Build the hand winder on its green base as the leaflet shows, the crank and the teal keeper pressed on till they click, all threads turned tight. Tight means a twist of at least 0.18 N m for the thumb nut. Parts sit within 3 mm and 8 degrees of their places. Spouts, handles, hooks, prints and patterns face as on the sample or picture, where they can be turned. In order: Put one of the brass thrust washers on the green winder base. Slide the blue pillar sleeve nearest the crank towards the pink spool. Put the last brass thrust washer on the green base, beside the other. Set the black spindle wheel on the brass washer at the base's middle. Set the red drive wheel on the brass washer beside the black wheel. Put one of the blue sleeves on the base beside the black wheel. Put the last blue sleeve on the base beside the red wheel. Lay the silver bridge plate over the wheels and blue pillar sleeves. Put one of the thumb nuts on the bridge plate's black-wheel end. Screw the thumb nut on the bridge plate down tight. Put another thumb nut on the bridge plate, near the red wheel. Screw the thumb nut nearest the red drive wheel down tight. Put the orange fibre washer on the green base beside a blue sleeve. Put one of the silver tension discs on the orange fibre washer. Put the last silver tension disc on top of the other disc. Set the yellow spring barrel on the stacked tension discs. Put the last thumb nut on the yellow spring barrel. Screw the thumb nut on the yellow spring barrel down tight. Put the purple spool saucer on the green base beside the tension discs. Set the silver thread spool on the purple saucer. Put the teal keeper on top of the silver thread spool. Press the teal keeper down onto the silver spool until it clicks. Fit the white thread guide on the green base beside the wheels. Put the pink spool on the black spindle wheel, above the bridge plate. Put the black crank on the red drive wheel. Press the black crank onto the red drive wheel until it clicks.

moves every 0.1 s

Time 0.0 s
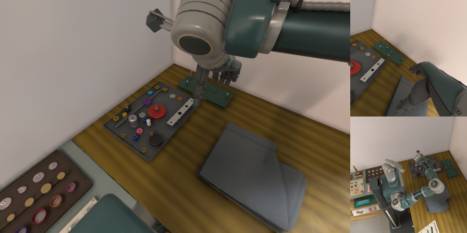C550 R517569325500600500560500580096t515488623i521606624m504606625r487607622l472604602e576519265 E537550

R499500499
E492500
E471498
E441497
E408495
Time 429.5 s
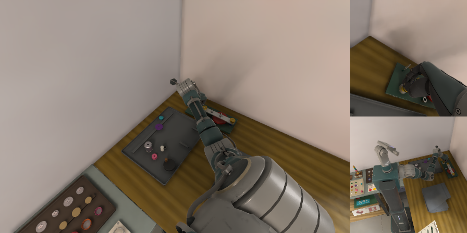C548 R523660404500600501571500571000t527549619i523557624m506561625r490543556l478541551e535622308 E454548

hold
Ri499491497
Rt491508497m499489495
Ri498491497m499489495
Rt491506498i498492498m499490496
R500496497t490502500i499494498m500492497r500500499
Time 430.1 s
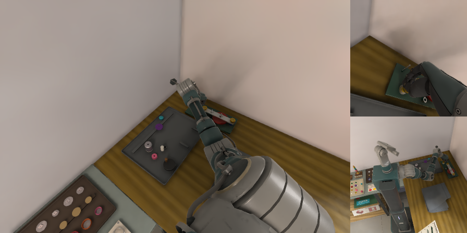C548 R523659405500600500571500571000t526548620i523556625m506559625r490543556l478541551e535622308 E454548

R500491497t493500500i500495498m500493497
R500487497t492497502i500497499m500495498r500499501l500500501
R500486497t491491503i500502500m500500499r500498506l501498505
Rt491486504i500505501m500507502
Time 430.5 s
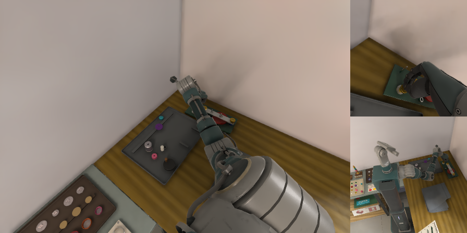C548 R524656404500600500571500571000t520544622i523557625m506555623r490542558l478541552e535622309 E454548

R499497500r500498508l501498507
Rt498492501
Rr500499503
Rr500500502
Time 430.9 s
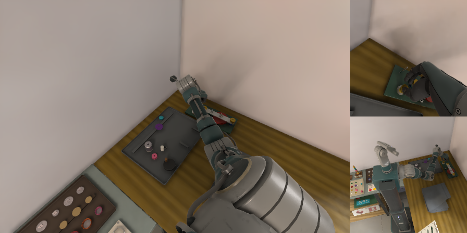C548 R523655405500600500571500571014t515532624i523561626m506562625r490540565l479539559e535621309 E454548

Rr500500501
hold
R501500499
hold
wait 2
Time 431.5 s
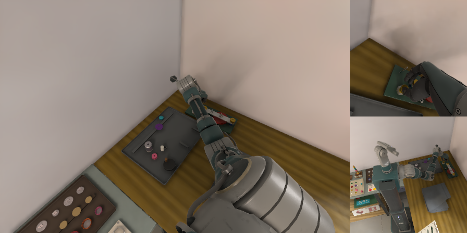C548 R524655405500600500570500571014t515532624i523561626m506562625r490540566l479539559e535621309 E454548

R500491498
R500482498
R500473499
R500472498
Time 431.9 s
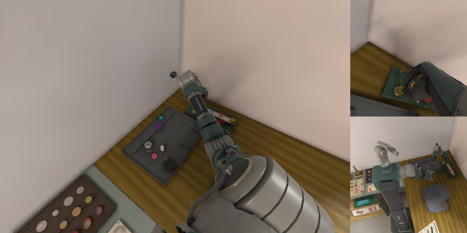C548 R524649405500600500570500571014t515532624i523561626m506562625r490540566l479539559e535620310 E454548

R500480499
hold
R499498499
hold
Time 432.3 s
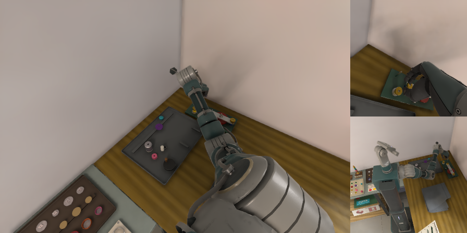C548 R524644405500600500571500571014t515532624i523561626m506562625r490540566l479539559e535619312 E454548

R500499498
hold
Rt500499500i501503500
Rt500489502i500513502m500493494
Rt499474503i498529502m499482476
